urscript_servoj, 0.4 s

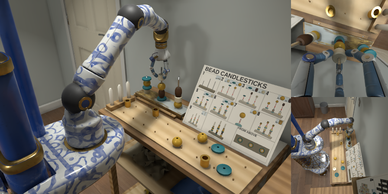R joints 4 42 29 76 -21 67 -48, 598 127 183, 1 0 -100, 26 97 0, 35, tips 0 -27 146, 22 13 146, -21 12 146. Torso joints 501. Base. Camera -252 -702 688, 58 66 -47, 74 -67 -4
servoj([0.0664, 0.7356, 0.4978, 1.3230, -0.3635, 1.1608, -0.8434])
rq_move(192)
set_thumb([0.000, -0.027, 0.146])
set_index([0.022, 0.013, 0.146])
set_middle([-0.021, 0.012, 0.146])
set_torso([0.501])
set_base([0.000, 0.000, 0.0000])

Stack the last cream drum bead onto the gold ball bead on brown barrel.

servoj([0.1151, 0.6414, 0.5296, 1.2502, -0.3217, 1.3281, -0.9526])
rq_move(167)
set_thumb([0.000, -0.037, 0.146])
set_index([0.031, 0.017, 0.146])
set_middle([-0.030, 0.017, 0.146])
